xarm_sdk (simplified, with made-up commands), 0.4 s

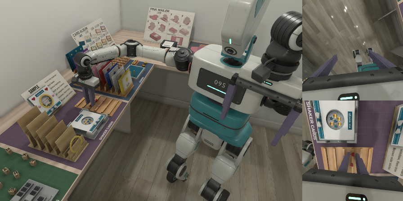R 414 -567 887, 0 0 -100, 26 -97 0, 24. L 399 187 1218, 0 0 -100, 0 -100 0, 128. Base. Camera 874 231 1603, -61 -49 -62, -65 75 4
right.set_servo_cartesian([414.2, -566.7, 887.0, 179.9, 0.3, 15.0])
right.set_gripper_position(161)
left.set_servo_cartesian([399.3, 186.6, 1218.4, 179.9, 0.0, 0.1])
left.set_gripper_position(850)
base.move(0.0, 0.0, 0.0)

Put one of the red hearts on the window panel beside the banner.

right.set_servo_cartesian([413.6, -565.9, 875.4, 179.9, 0.3, 15.0])
right.set_gripper_position(75)
